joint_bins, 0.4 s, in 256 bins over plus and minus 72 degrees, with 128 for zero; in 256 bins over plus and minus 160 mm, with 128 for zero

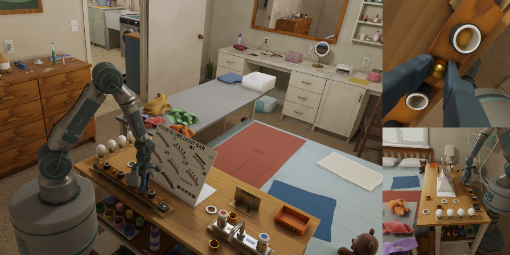R joints 25 29 132 -11 23 -125, 360 -175 859, -9 -4 -99, -93 -35 10, 22. Torso joints 187. Base. Camera -485 -1060 1863, 72 52 -46, 62 -78 7

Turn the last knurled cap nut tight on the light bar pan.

130 128 127 147 131 194 35 128 128 128 128
